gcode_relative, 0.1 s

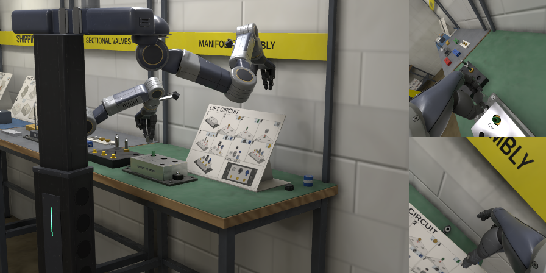R 604 -329 352, 0 0 -100, 100 -9 0, 96, tips 15 -12 123, 24 105 124, 6 106 125, -10 40 66, -21 39 60. L 466 106 140, 1 -2 -100, -53 -85 1, 25, tips 15 -28 124, 24 -67 125, 7 -67 125, -10 -43 56, -22 -41 51. Base. Camera -1381 -1355 571, 83 53 -18, 54 -84 0

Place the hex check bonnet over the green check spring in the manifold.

T1 G91 G1 X-0.1 Y-0.7 Z-0.1
T2 G91 G1 X-2.5 Y-3.4 Z0.3 A0.0 B0.1 C1.6 S9.8
